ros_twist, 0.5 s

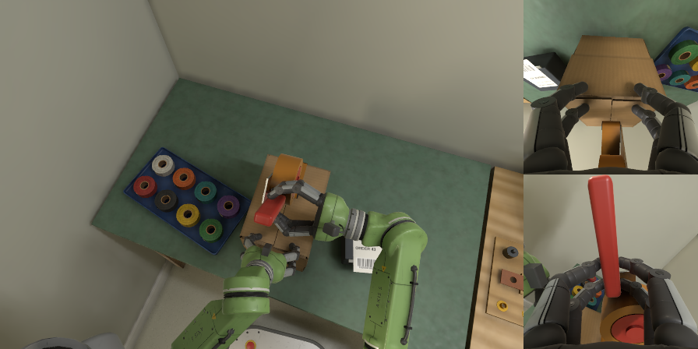R 441 60 1226, 8 100 0, 81 -6 58, 15, tips 18 -16 146, 18 16 146, -18 18 146, -18 -13 146. L 386 55 1053, 55 -4 -84, 7 100 0, 65, tips 18 41 147, 18 -41 146, -18 -41 147, -18 42 146. Base. Camera 196 -19 1901, 40 16 -90, 23 -97 -6

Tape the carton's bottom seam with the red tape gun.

right_twist: {linear: {x: -0.016, y: 0.001, z: -0.005}, angular: {x: 0.00, y: -0.02, z: 0.00}}
right_gripper: {position: 0.000}
right_thumb: {thumb_x: 0.000, thumb_y: 0.001, thumb_z: -0.002}
right_index: {index_x: 0.000, index_y: 0.000, index_z: 0.000}
right_middle: {middle_x: 0.000, middle_y: 0.002, middle_z: 0.000}
right_ring: {ring_x: 0.000, ring_y: 0.000, ring_z: 0.000}
left_twist: {linear: {x: 0.005, y: 0.009, z: 0.051}, angular: {x: -0.01, y: 0.03, z: 0.00}}
left_gripper: {position: 0.066}
left_thumb: {thumb_x: 0.000, thumb_y: 0.000, thumb_z: 0.000}
left_index: {index_x: 0.000, index_y: 0.000, index_z: 0.000}
left_middle: {middle_x: 0.000, middle_y: 0.000, middle_z: 0.000}
left_ring: {ring_x: 0.000, ring_y: 0.000, ring_z: 0.000}
cmd_vel: {linear: {x: 0.000, y: 0.000}, angular: {z: 0.000}}
